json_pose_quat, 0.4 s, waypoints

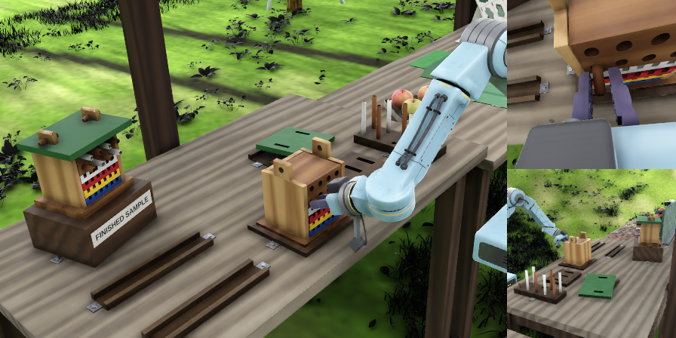R 391 514 109, 90 0 -44, 0 -100 0, 19. Base. Camera -295 1334 771, 64 -60 -47, -71 -70 -8
{"arm": {"position": [0.391, 0.514, 0.109], "rotation": [0.001, 0.848, 0.002, 0.530], "gripper": 0.019}, "base": [0.000, 0.000, 0.000]}

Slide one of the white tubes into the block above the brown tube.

{"arm": {"position": [0.339, 0.509, 0.111], "rotation": [-0.001, 0.853, 0.002, 0.521]}}
